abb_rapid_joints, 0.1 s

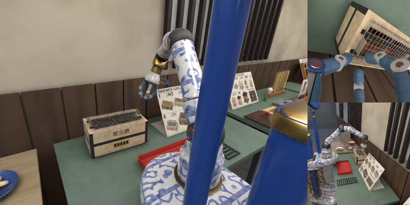R joints 13 38 -12 76 30 77 -119, 577 -93 254, 3 39 -92, 6 92 39, 25, tips 0 -20 147, 18 10 147, -18 10 147. Torso joints 576. Base. Camera -245 400 625, 77 -51 -38, -54 -84 5
MoveAbsJ [13.1,37.9,-11.8,76.0,29.7,76.7,-119.0], vmax, fine, tool0;
g_MoveTo 24.6;
Set_thumb [0.0,-20.3,146.8];
Set_index [17.7,10.2,146.8];
Set_middle [-17.5,10.1,146.8];
Set_torso [575.9];
Set_base [0.0,0.0,0.0];

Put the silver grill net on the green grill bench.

MoveAbsJ [12.5,38.0,-11.6,76.9,29.8,75.6,-118.8], vmax, fine, tool0;
g_MoveTo 24.3;
Set_index [17.7,9.9,146.9];
Set_middle [-17.9,10.1,147.0];
